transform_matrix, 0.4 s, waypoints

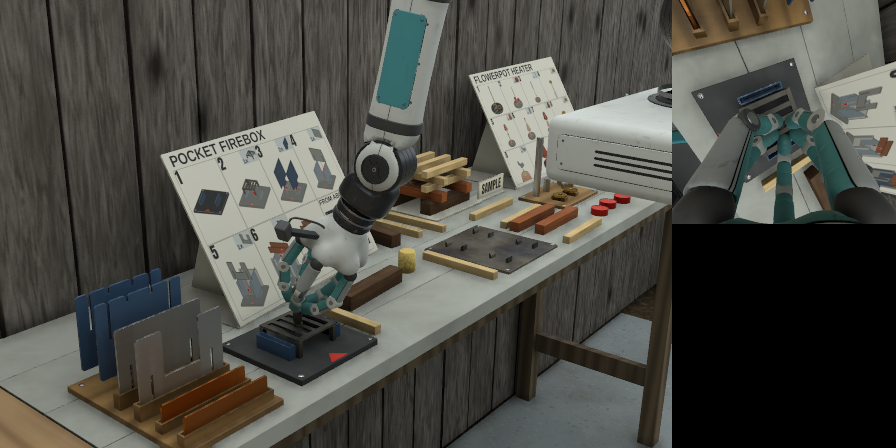R 494 318 81, 46 22 -86, 37 -93 -3, 14, tips 0 -16 147, 16 -5 146, 9 12 147, -8 12 146, -14 -5 145. Base. Camera -364 1114 596, 67 -67 -32, -71 -70 -1
matrix: 0.807 0.372 0.458 0.494 0.306 -0.928 0.215 0.318 0.504 -0.034 -0.863 0.081; gripper: 0.014; thumb: 0.000 -0.016 0.147; index: 0.016 -0.005 0.146; middle: 0.009 0.012 0.147; ring: -0.008 0.012 0.146; little: -0.014 -0.005 0.145
base: 0.000 0.000 0.000

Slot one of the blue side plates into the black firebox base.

matrix: 0.808 0.373 0.456 0.491 0.307 -0.927 0.215 0.316 0.503 -0.033 -0.863 0.140; gripper: 0.024; thumb: 0.000 -0.020 0.147; index: 0.019 -0.006 0.146; middle: 0.012 0.016 0.147; ring: -0.012 0.016 0.147; little: -0.019 -0.006 0.146
